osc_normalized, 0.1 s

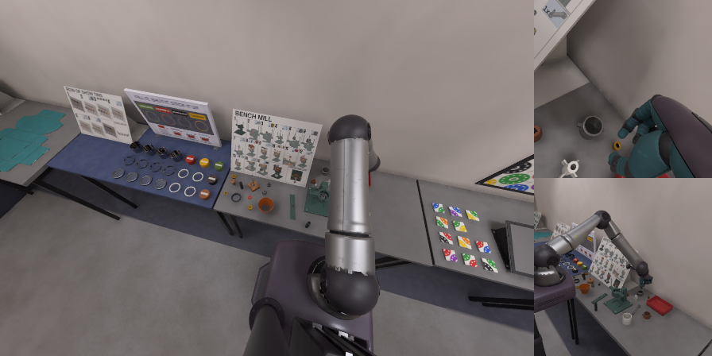R 641 -60 917, 0 5 -100, 94 34 2, 11, tips 15 28 124, 15 65 125, 6 43 74, -10 40 65, -22 39 59. Base. Camera 9 172 1716, 50 14 -85, 26 -97 0

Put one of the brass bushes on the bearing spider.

[0.077, -0.030, -0.084, -0.014, -0.003, -0.036, 0.68, 0.000, 0.000, 0.000, 0.000, 0.000, 0.000, 0.000, 0.000, 0.000, 0.000, 0.000, 0.000, 0.000, 0.000, 0.000, 0.000, 0.000, 0.000]
